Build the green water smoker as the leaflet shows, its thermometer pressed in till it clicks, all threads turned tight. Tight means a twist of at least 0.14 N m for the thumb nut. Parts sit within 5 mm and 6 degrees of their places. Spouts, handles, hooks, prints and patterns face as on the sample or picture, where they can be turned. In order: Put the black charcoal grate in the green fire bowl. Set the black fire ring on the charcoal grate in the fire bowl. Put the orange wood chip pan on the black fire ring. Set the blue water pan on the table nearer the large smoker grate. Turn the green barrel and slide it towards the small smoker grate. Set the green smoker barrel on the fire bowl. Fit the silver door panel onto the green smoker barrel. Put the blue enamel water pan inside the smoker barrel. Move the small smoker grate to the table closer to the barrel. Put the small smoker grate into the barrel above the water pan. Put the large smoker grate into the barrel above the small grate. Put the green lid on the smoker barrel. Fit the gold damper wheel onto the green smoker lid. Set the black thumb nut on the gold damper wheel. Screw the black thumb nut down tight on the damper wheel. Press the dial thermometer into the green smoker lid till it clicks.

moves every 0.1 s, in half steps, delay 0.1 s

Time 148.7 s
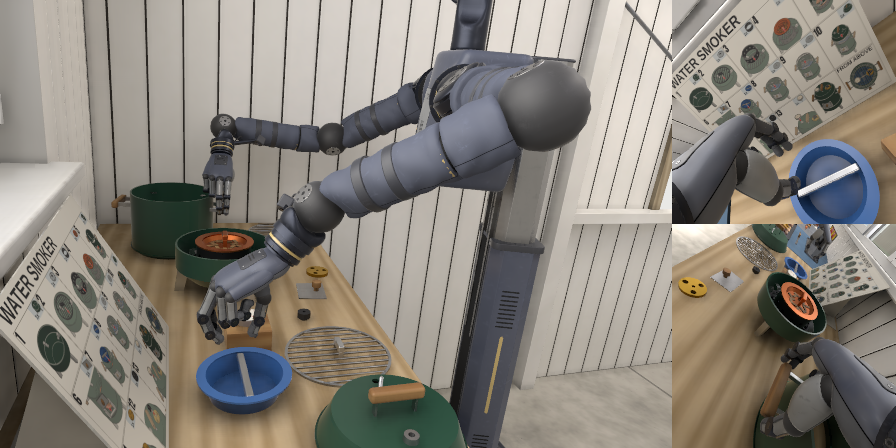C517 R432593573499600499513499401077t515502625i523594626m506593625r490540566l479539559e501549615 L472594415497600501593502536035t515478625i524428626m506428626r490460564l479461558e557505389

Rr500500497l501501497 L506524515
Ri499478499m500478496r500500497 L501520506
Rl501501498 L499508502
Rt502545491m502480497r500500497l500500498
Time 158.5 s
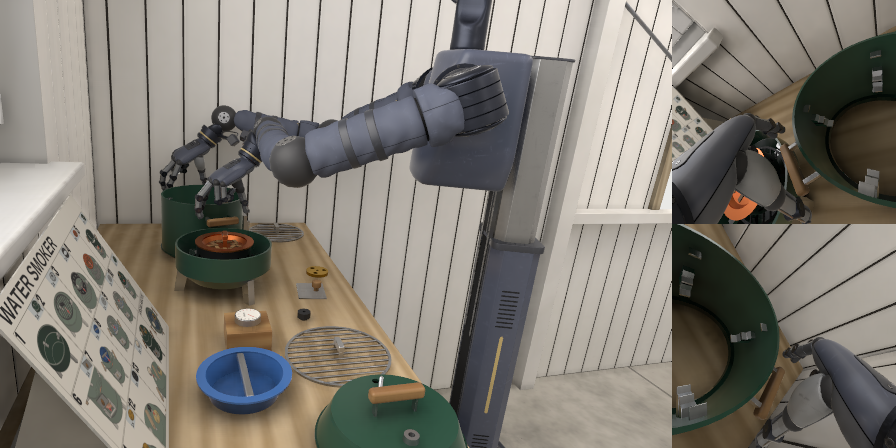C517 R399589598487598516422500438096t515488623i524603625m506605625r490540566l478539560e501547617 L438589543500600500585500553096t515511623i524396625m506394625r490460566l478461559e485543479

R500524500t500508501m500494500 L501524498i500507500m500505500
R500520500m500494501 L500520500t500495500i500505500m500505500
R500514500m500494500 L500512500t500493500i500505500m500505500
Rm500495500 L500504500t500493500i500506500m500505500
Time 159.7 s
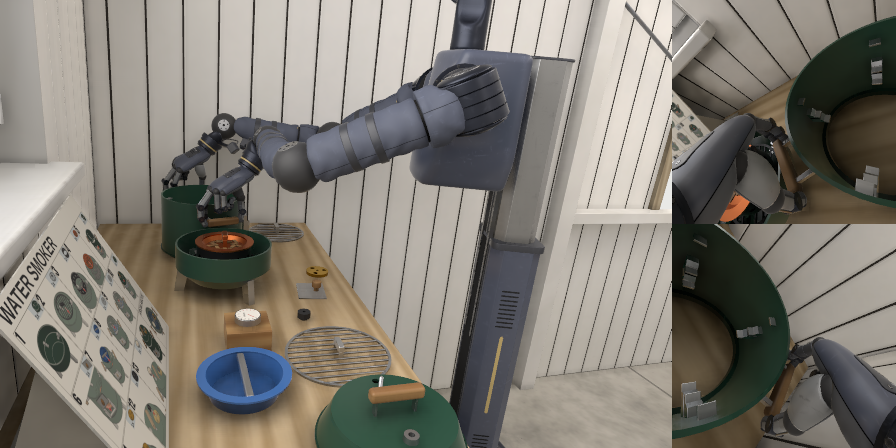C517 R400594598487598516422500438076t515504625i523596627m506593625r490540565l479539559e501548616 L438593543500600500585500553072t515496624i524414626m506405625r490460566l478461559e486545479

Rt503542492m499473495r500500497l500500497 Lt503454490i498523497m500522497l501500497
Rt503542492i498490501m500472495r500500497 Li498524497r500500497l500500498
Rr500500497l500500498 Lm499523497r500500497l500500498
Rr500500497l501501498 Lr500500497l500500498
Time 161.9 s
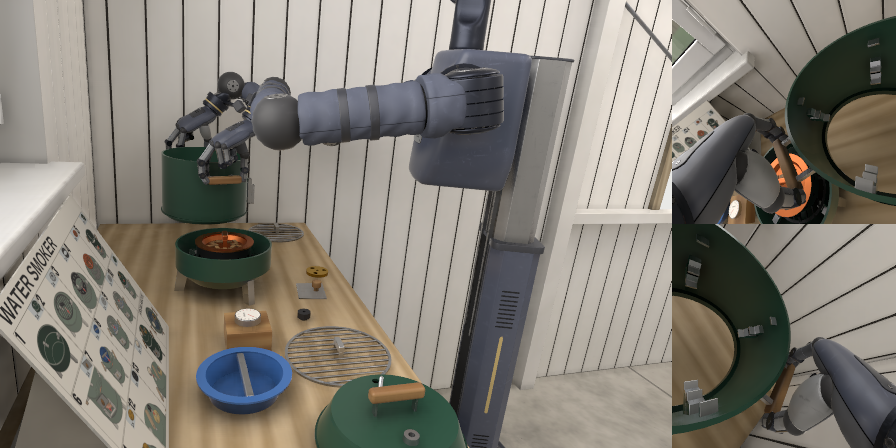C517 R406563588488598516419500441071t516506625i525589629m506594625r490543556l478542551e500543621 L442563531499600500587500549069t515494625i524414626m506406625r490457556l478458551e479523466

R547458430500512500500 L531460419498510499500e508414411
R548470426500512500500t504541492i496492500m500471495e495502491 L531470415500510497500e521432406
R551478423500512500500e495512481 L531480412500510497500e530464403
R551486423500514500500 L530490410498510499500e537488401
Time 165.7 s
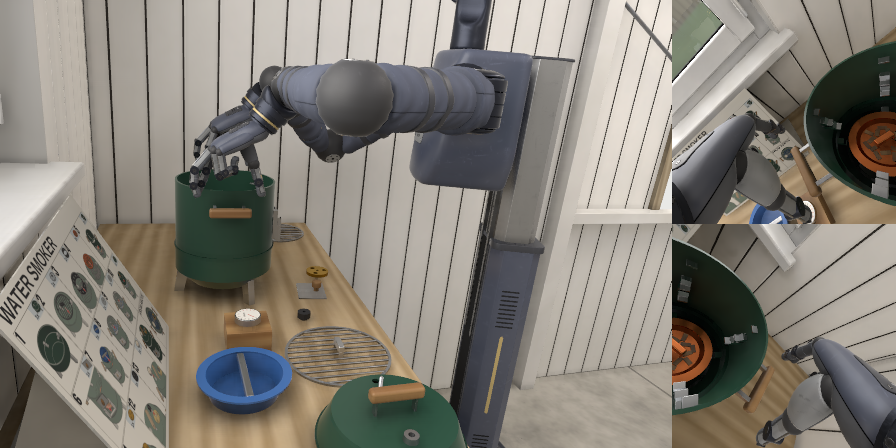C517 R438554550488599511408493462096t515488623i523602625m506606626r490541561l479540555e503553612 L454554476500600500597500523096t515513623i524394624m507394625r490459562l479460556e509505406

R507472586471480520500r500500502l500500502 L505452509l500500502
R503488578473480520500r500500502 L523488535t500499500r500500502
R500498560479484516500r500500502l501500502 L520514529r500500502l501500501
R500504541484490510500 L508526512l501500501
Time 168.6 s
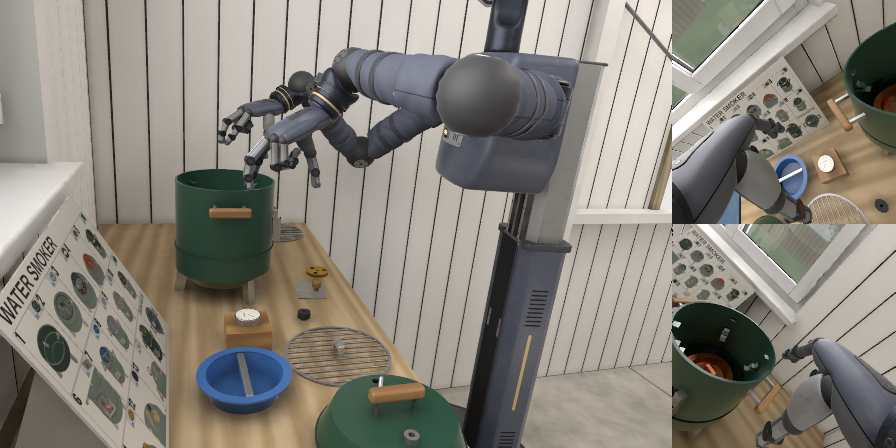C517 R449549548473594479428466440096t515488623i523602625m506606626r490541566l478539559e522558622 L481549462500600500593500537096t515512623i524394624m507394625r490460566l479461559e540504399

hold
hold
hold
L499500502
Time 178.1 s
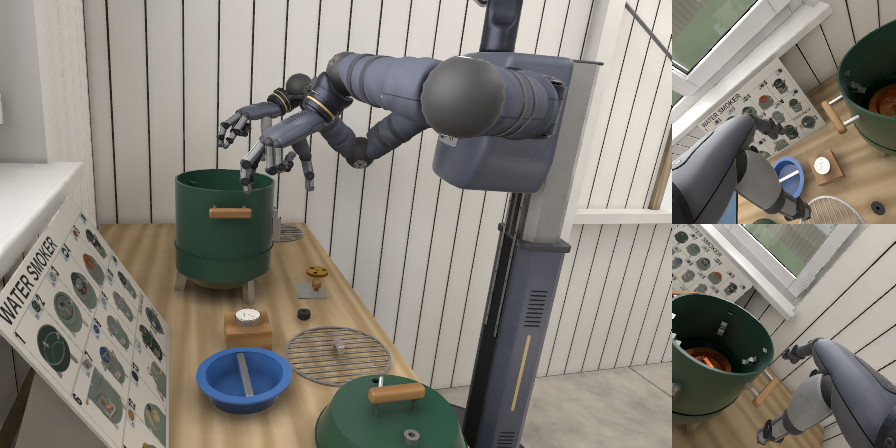C517 R449552551475595480425468442090t515495624i523598627m506602626r490541566l478539559e523559623 L480552465501600500593500536089t515504624i524402625m507399625r490460566l479461559e538505400

R516564572506512489500t500510499i500496498m500489499 L521564559500506500500t500488500i500512500m500512500
R519570578506512489500t500509500i500493499m500489500 L525570564500506500500t500488500i500513500m500512500
R519570578505514491500t500513500i500490500m500488500 L525572564500508500500t500492500i500512500m500512500e454536543
R519570578505514491500t500512500i500489500m500488500 L526574563500508500500t500495500i500505500m500511500e457540543
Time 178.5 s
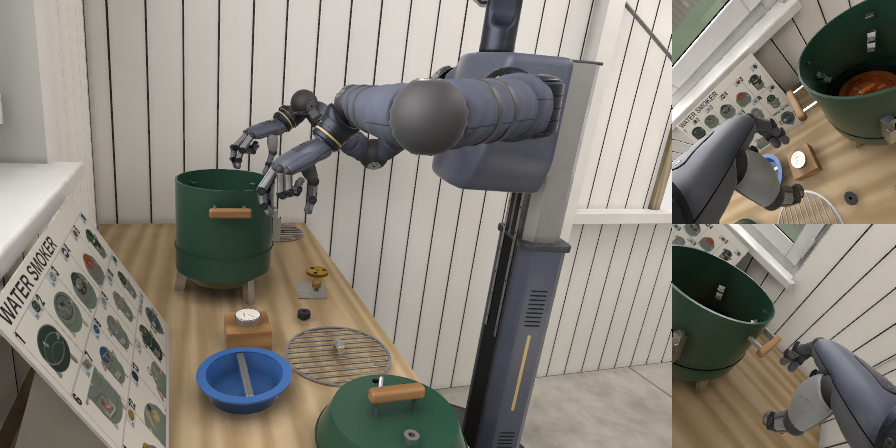C517 R453568570481597486417477449058t515512625i523586626m506584626r490541566l478539559e537560635 L485568480501600499595500530051t515485625i524421625m507417625r490460566l479461559e527513408

R519570578506512489500t500509500i500489500m500488500 L526572563502506501500i500503500m500505500e458544551
R518570579506512489500t500502500i500490500m500495500 L525572564502506501500t500498500i500502500
R518570579505512491500t500502500i500495500m500495500 L525572564500506500500t501485498i499509499m499506498r500499498l500500499
R518572579505512491500t500503499m500497499 L525574564500506500500t500495499i500503500m500504499r500500499l500501500
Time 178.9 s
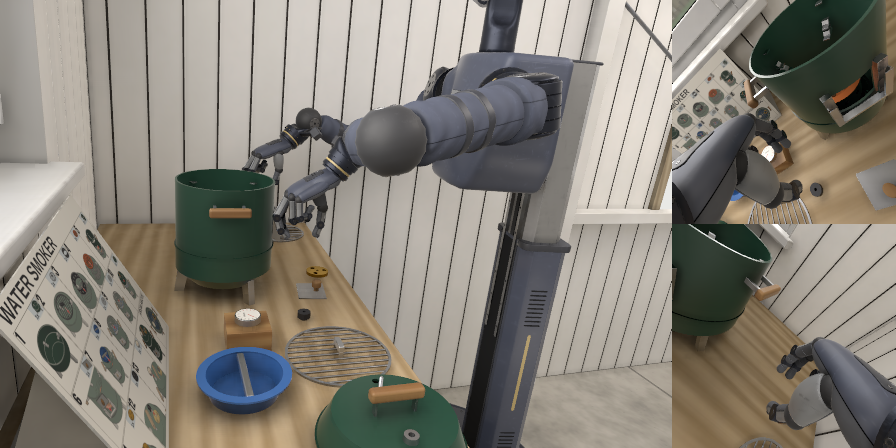C517 R456581585486599491412484456039t515520625i523574626m506574626r490541566l478539559e547559641 L490582492500600500597500526044t515482624i524424625m507422625r490460566l479461559e521521417

R519572581506512489500t501516496i500493498m500491497r500500498l501500498 L526572563500508500500t499503500i500498500m500500501r500500501l500500501e474552559
R520570579506512489500t500505499i500496499m500497499r500499500l501500500 L526572563500508500500t499508501m500497501r500500501l500500501e479550563
R519568578505512491500t499496501i501500500m500502501l500500501 L524570562502506501500e485550563
R517564571505512491500t499492502i500503501r500500501 L523564557502506501500
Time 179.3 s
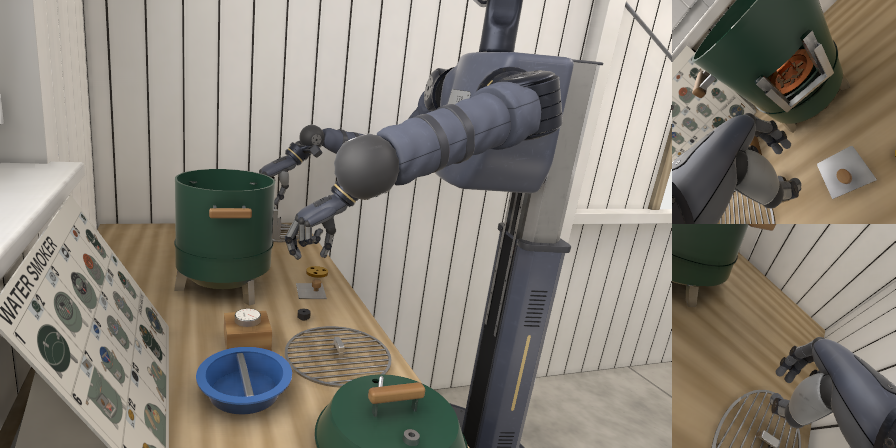C517 R461599605494600496407493464028t515527623i524570625m506569624r490540565l479539559e559556647 L496600508500600500598500520043t515482624i523424625m506423625r490460566l479461559e514536434

R515556564505512491500 L520556548500506500500
R510542547504508493500 L515542536500504500500
R507530532504506495500 L511528525500504500500
R504514517503504497500 L505514512
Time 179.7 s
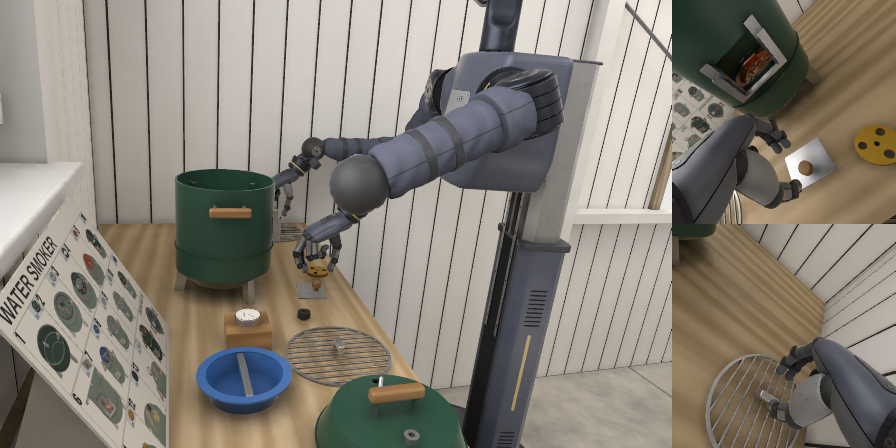C517 R463608615499600499405499470034t515522624i523572625m506572625r490540566l479539560e562555648 L499609516500600500599500517044t515482624i523424625m506423625r490460566l479461559e513542441

R502504504
hold
hold
hold
L500518500t500494500i500504500m500504500
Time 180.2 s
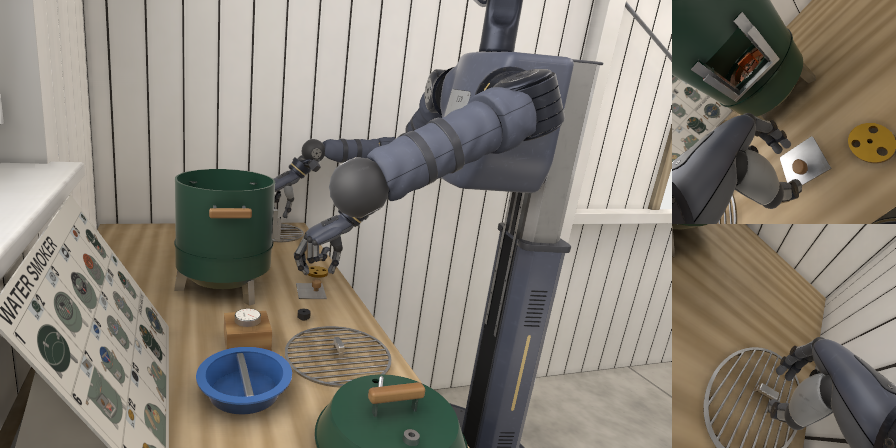C517 R464609617500600499404500471034t515522624i523572625m506572625r490540566l479539560e562555649 L500610517500600500599500516044t515482624i523424625m506423625r490460566l479461559e513544443

L498538499m500505500e503512505
L498542499t500494500i500504500m500505500
L500532500t500495500i500504500m500505500
L502520501t500496500i500504500m500505500
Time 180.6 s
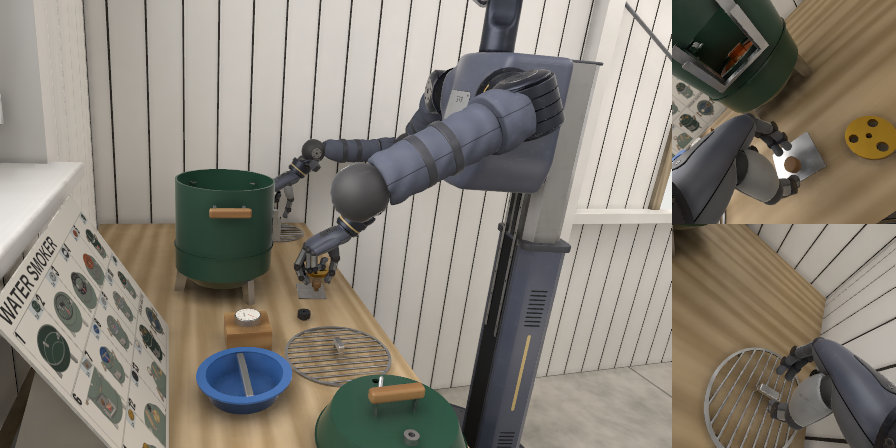C517 R464609616500600499404500471034t515522624i523572625m506572625r490540566l479539560e562555649 L499617516500600500599500516032t515476624i523429625m506429625r490460566l479461559e514546443

L500506500t500496500i500504500m500505500
Lt500496500i500504500m500505500
Lt500496500i500504500m500505500
Lt500496500i500504500m500505500
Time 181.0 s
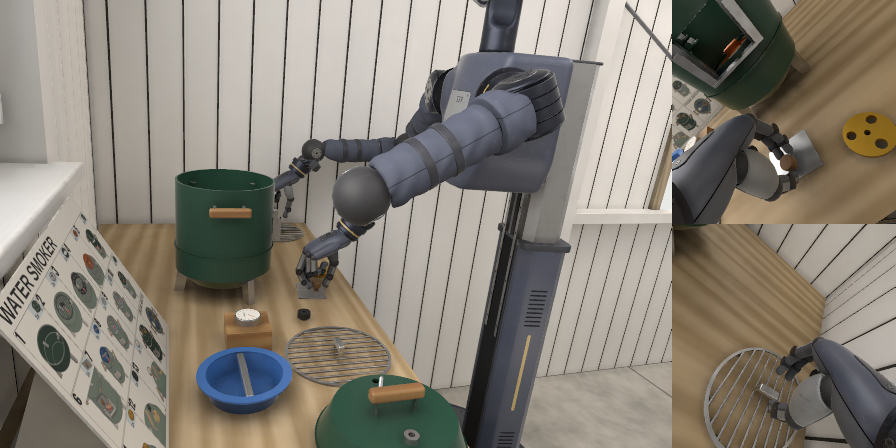C517 R464609616500600499404500471034t515522624i523572625m506572625r490540566l479539560e562555649 L499619517500600500599500516021t515471625i523434625m506435625r490460566l479461559e515547444

Lt500496500i500504500m500505500
Lt500500499i500504500m500501500
Lt500499499i501500500m500501499
Lt500491498i500502499m500504498r500500499l500500499
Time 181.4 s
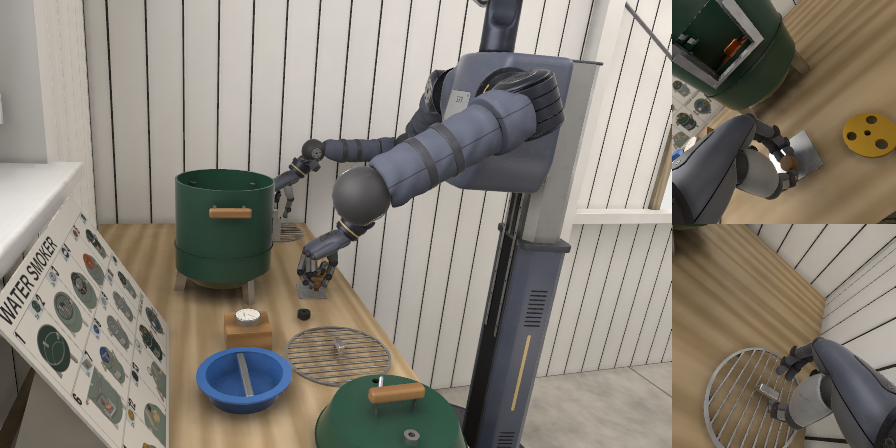C517 R464609616500600499404500471034t515522624i523572625m506572625r490540566l479539560e562555649 L499618517500600500599500516017t515470624i524438625m506438626r490460566l479461559e515547444

Lt501484496i499505498m500507497r500500497l500500497
Lt501483495i498507498m500508497l501500497
Li498508498r500500497
Lt501484495r500500497l501499498
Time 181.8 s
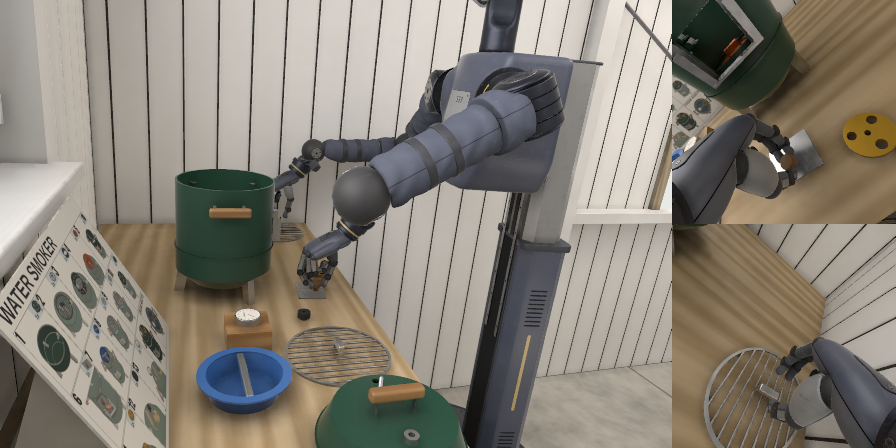C517 R464609616500600499404500471034t515522624i523572625m506572625r490540566l479539560e562555649 L499618517500600500599500516014t515467624i524437625m506439625r490460563l479461557e515547444

Lm499508497r500500497l500500498
L500496500t502483494i499508497r500500497l500500498
L500474500497504500500r500500497l500500498
L502448501493508499500i499509497l500499498e482468503
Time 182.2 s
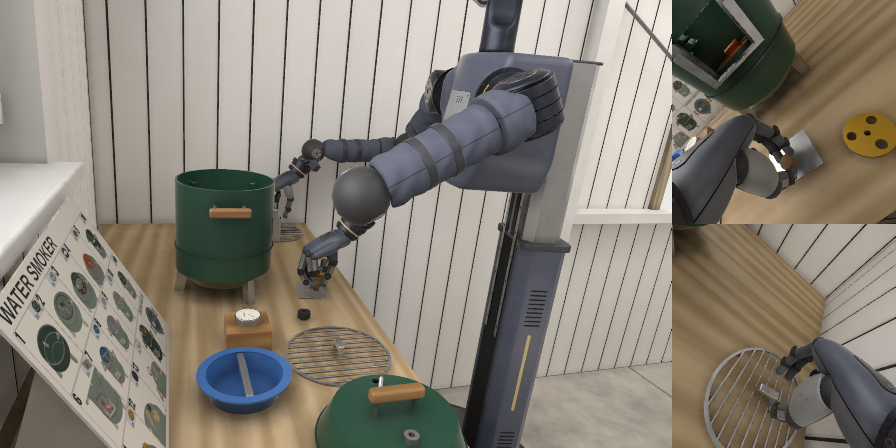C517 R464609616500600499404500471034t515522624i523572625m506572625r490540566l479539560e562555649 L499618516500600499599500516013t515467624i524437625m505440625r490460560l479460554e515547444

L503422505481520495500m500508496r500499498l500499498e467444515
L505406507468532492500e461430528
L506406508461540491500e462426536
L508418509458542491500t501483494i498510497m500508497r499499499l500499499e466426545
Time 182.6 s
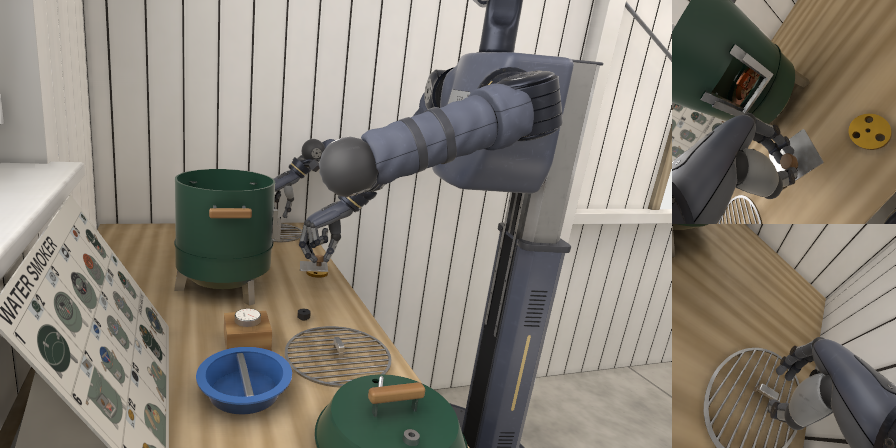C517 R464609616500600499404500471034t515522624i523572625m506572625r490540566l479539560e562555649 L500600517502598482600497498013t516466624i524437625m505440625r491459557l479459552e509537446

L507432511456544490500e471430548
L505442509456544490500e478438549
L504452508456544490500r500499499e483444548
L502458510458544488500e488444549
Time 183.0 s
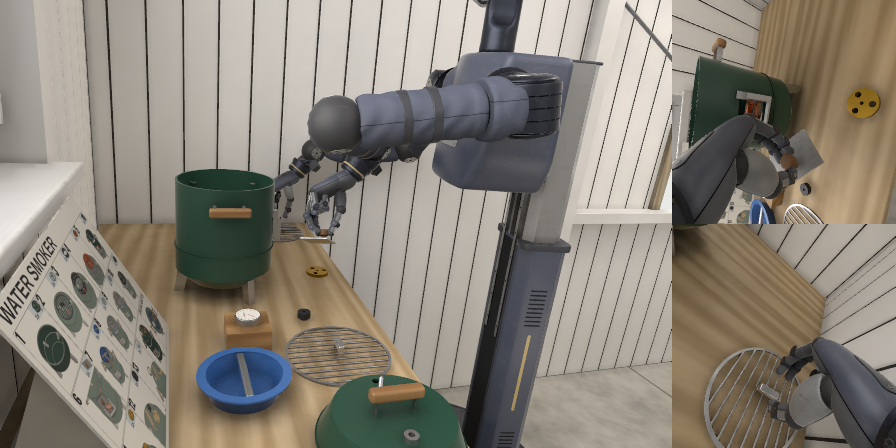C517 R464609616500600499404500471034t515522624i523572625m506572625r490540566l479539560e562555649 L501586518498587452594485468013t516466624i524437625m505440625r490458557l478458551e502522456

L502462510459542490500
L501466508458542491500
L499472507458544491500e498478537
L496476507456544490500e500508528
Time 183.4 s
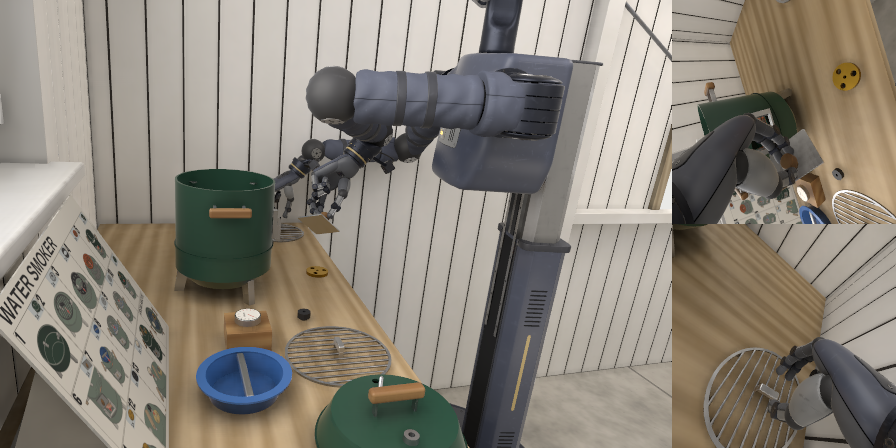C517 R464609617500600499404500471034t515522624i523572625m506572625r490540566l479539560e562555649 L501576519482566427575461446013t516466624i524437625m505440625r490458556l478458551e500510469

L494478508456544490500e502532523
L492482506458544491500t500484495r500499500e503540515
L491486505458544491500e504540514
L489486504458544491500e503522513
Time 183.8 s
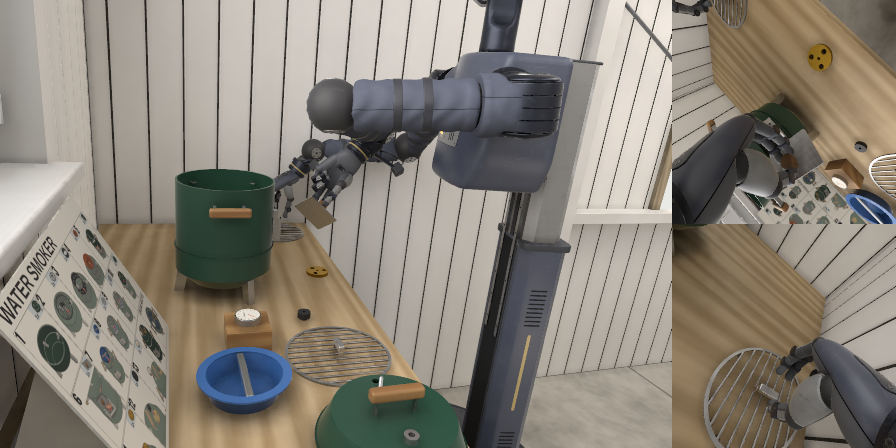C517 R464609616500600499404500471034t515522624i523572625m506572625r490540566l479539560e562555649 L499572520463546419555441441013t515467624i524437625m505440625r490457556l478458551e501515472

L489486504456544490500e502504517
L486490504456544490500e500496513
L483492504458544491500e501498511
L480492502458544491500e501498506
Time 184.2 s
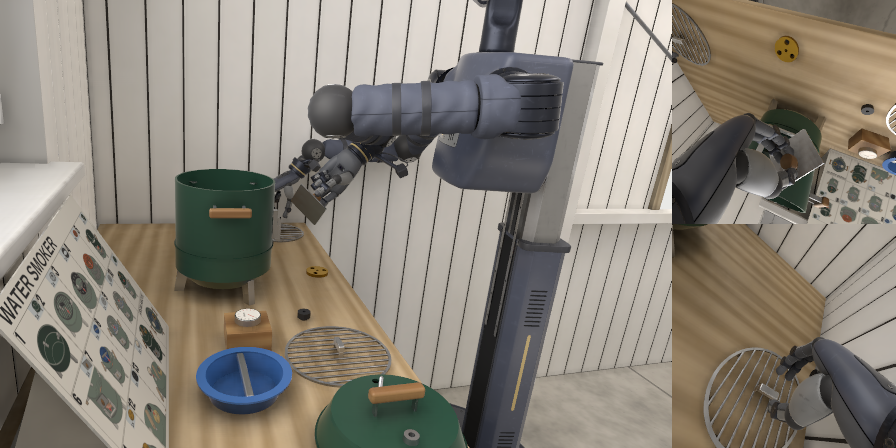C517 R464609617500600499404500471034t515522624i523572625m506572625r490540566l479539560e562555649 L495568521439524424531419450013t515467624i524437625m505440625r490457556l478458551e501518476

L480494502458544488500e500504497
L479496501458544488500e502516494
L476498501458544491500e501520486
L476500501458542491500e501520483
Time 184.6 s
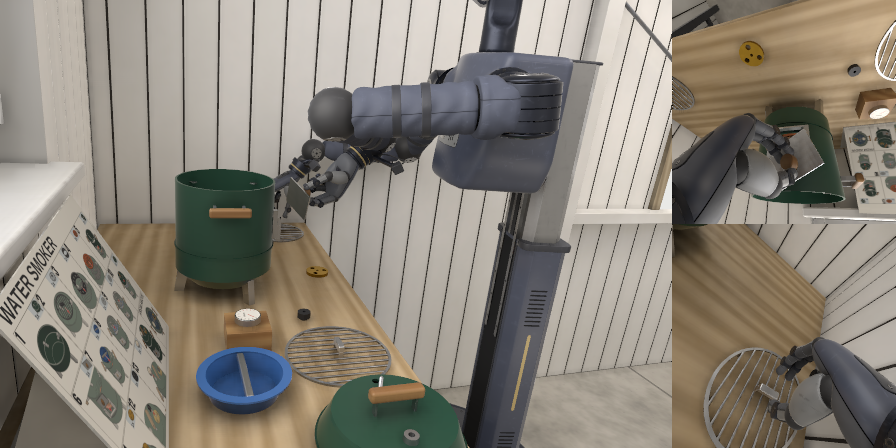C517 R464609616500600499404500471034t515522624i523572625m506572625r490540566l479539560e562555649 L488567522416506446509404475013t515467624i524437625m505440625r490457556l478458551e501520475

L479500501461540491500e501516480
L483500499465536492500e502518478
L488502498474528494500e502516481
L493502499483518496500e503518487
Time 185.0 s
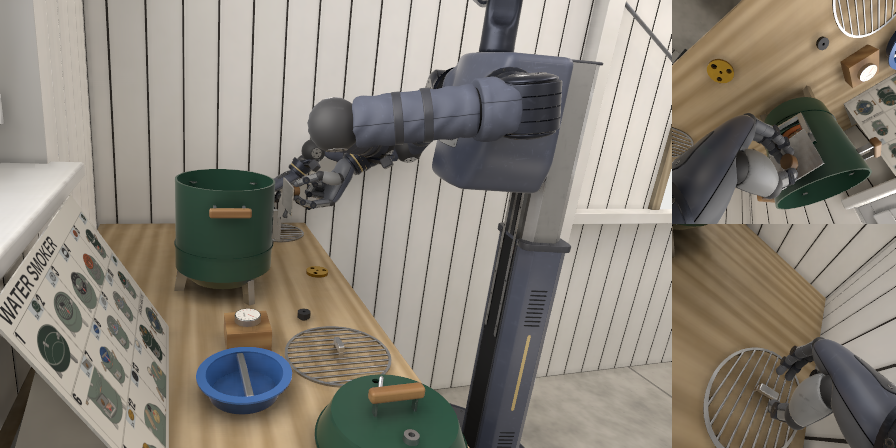C517 R464609617500600499404500471034t515522624i523572625m506572625r490540566l479539560e562555649 L484567523406501467500400497013t515467624i524437625m505440625r490457556l478458551e502523471

L496500499491510498500
hold
L500498500499500502500
Lm501507497
